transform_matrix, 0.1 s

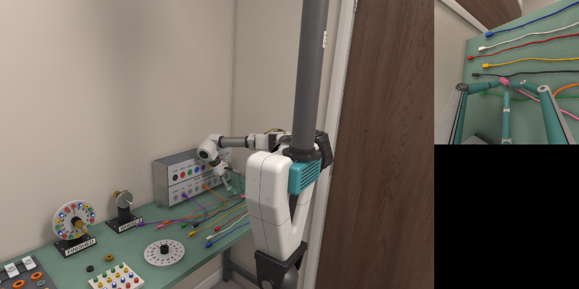R 506 -513 40, -35 -46 -81, 48 66 -58, 20, tips 0 -22 200, 12 6 199, -11 7 200. Base. Camera -272 614 716, 61 -74 -29, -77 -64 2
matrix: -0.804 0.480 -0.351 0.506 0.595 0.658 -0.462 -0.513 0.009 -0.580 -0.814 0.040; gripper: 0.020; thumb: 0.000 -0.022 0.200; index: 0.012 0.006 0.199; middle: -0.011 0.007 0.200
base: 0.000 0.000 0.000

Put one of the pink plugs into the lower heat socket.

matrix: -0.819 0.458 -0.346 0.504 0.574 0.661 -0.483 -0.515 0.008 -0.594 -0.805 0.039; thumb: 0.000 -0.023 0.200; index: 0.012 0.007 0.199; middle: -0.012 0.007 0.200
